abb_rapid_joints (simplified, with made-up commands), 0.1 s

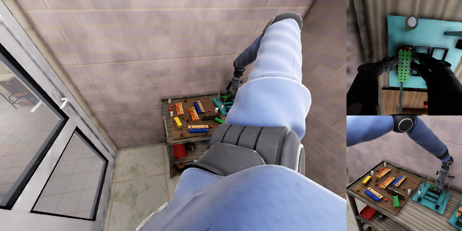R joints -33 110 -36 61 -26 44 -57, 372 -1135 63, 0 1 -100, -82 57 1, 27, tips 0 -24 176, 15 25 178, -15 25 178. Torso joints 716. Base. Head -46 44. Camera 110 -71 735, 49 -51 -71, -72 -69 0
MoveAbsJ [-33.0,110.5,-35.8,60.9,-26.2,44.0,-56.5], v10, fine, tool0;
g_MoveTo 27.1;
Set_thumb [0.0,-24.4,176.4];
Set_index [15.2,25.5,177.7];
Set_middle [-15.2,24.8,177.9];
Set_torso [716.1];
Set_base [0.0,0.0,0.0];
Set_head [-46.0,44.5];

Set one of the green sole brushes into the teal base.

MoveAbsJ [-33.6,110.2,-35.3,60.7,-26.1,43.9,-56.5], v40, fine, tool0;
g_MoveTo 12.3;
Set_thumb [0.0,-13.7,172.7];
Set_index [15.2,17.9,175.1];
Set_middle [-15.2,15.2,175.0];
